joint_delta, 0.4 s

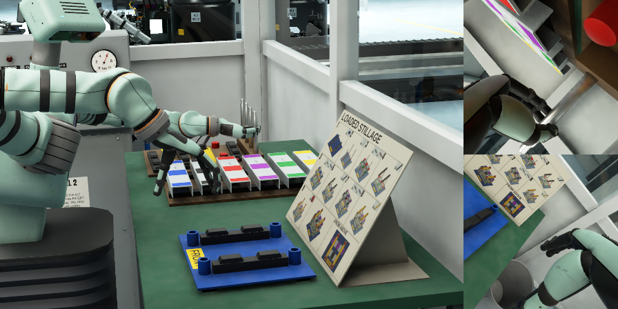R joints 78 147 -66 131 132 -55 21, 334 -444 245, -1 0 -100, 100 0 -1, 81, tips 13 -10 103, 18 89 104, 3 90 105. L joints 23 77 -22 88 -65 -9 56, 631 518 116, 85 53 -5, -53 85 7, 13, tips 13 -25 105, 18 -50 106, 3 -50 106. Torso joints 190. Base. Camera 227 -1733 648, 14 96 -26, 99 -15 -3

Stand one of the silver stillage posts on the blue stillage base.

R501501499500500500499500 L518543472517561484489487t501489498i500503498m500504499
